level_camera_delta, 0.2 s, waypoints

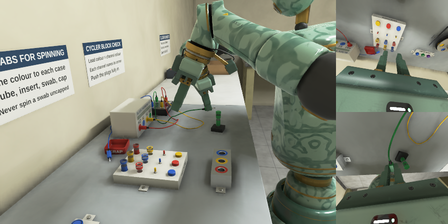R 135 272 848, 26 95 15, -14 -12 98, 12. L 15 175 577, -39 92 8, -23 -1 -97, 25. Base. Camera 397, -2 32 95, 100 5 0

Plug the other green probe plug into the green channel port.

R496484503499457499488 L500500501 B500500500
